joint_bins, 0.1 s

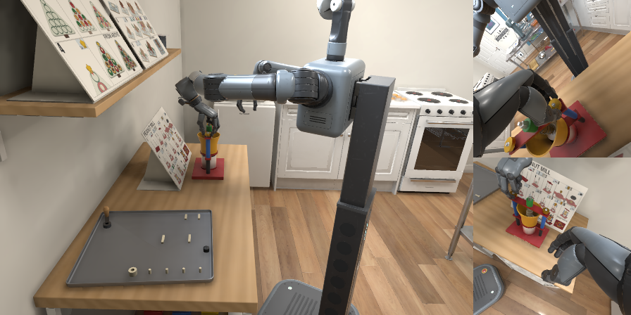R joints 24 72 -20 116 88 -73 13, 514 -256 273, -32 13 -94, 83 51 -21, 40, tips 17 18 124, 26 75 125, 6 75 124, -15 75 121. L joints 79 32 -74 64 122 -97 -109, 557 53 227, 0 -1 -100, 91 40 -1, 20, tips 17 -25 124, 25 -64 126, 6 -61 125, -13 -42 57. Torso joints 843. Base. Camera -257 1271 739, 44 -81 -40, -87 -49 3

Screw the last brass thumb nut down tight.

128 128 128 128 128 128 128 106 128 128 128 128 128 128 128 128 128 128 128 128 126 132 129 132 130 134 136 18 127 136 130 129 122 130 128 124 130 128 129 129 128 128 128 128
